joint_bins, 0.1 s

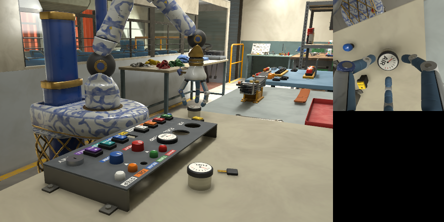R joints -38 16 -7 121 3 43 -12, 379 199 67, 1 0 -100, 74 67 0, 67, tips 0 -42 147, 36 21 147, -36 21 147. Torso joints 495. Base. Camera 846 -897 322, -47 85 -24, 88 48 1

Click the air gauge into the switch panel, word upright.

128 130 128 130 128 124 128 121 128 128 128 128 128 128 128 128 128 128 128 128 128
